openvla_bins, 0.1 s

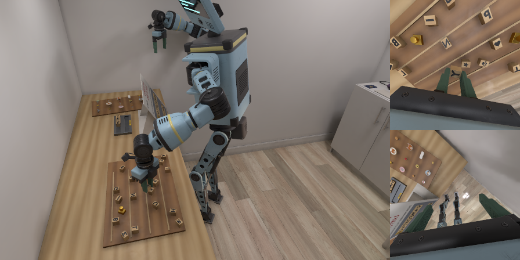R -239 -559 1707, -2 83 56, 40 -50 77, 110. L -194 233 1022, -2 84 55, 52 -46 72, 24. Base. Camera 849, 2 -83 -56

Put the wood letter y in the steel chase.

128 128 128 128 128 128 255 117 117 145 128 134 132 42 128 128 128
